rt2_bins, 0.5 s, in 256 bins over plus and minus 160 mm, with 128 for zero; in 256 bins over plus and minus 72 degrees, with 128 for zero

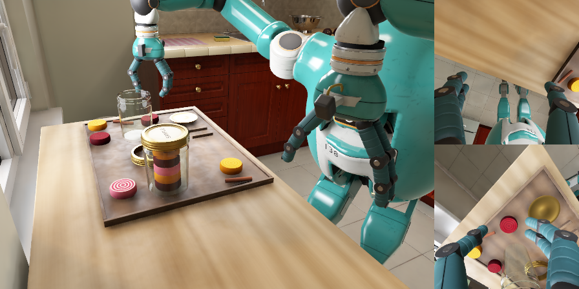R 363 -514 98, 0 0 -100, -48 88 0, 63, tips 0 -41 145, 12 39 146, -12 39 146. L 462 91 130, 0 0 -100, 0 -100 0, 126, tips 0 75 145, 12 -74 147, -12 -74 147. Base. Camera 857 243 363, -64 -63 -45, -71 71 2

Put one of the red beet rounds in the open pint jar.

0 144 138 97 128 128 130 126 128 128 128 128 128 128 128 128 128 128 128 128 128 128 128 0 128 128 128 128 128 128 128 128 128 128 128 128
